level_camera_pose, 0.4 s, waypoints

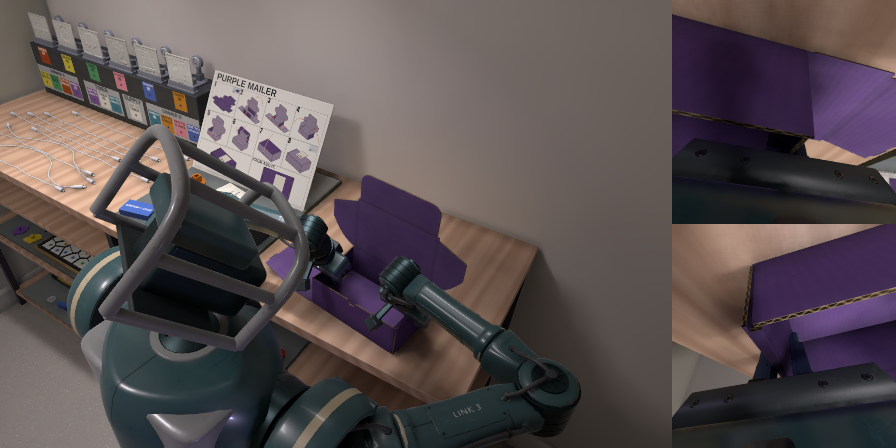R 183 825 739, 26 90 35, -76 -4 65, 17. L 17 846 877, 27 91 32, -76 0 65, 2. Base. Camera 1726, 1 61 79, 100 -2 0
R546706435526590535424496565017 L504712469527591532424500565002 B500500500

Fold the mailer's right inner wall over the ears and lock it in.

R547708434528591532424500564008 L505714469527591532424500565000
